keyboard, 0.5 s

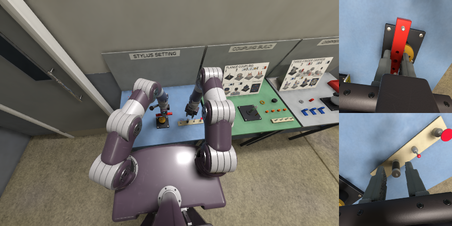R 169 824 454, 0 100 -1, 92 0 -39, 36. L -46 809 460, 0 100 0, 13 1 -99, 20. Base. Camera 1788, 0 86 50, 100 0 0

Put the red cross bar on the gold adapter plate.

L> a16 f19 s21 e1 x20
